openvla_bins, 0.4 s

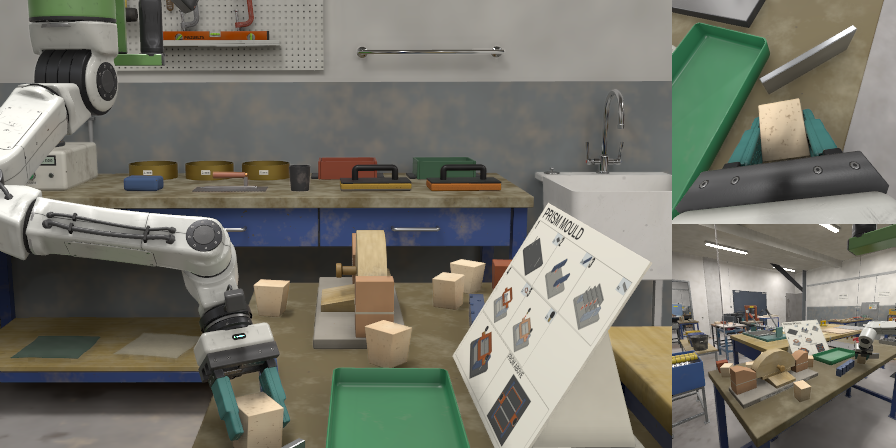R -97 248 1015, 34 84 -43, -87 10 -49, 52. Base. Camera 1287, 0 -98 -18

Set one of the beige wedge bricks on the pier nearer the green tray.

131 102 132 132 129 132 115 128 128 128
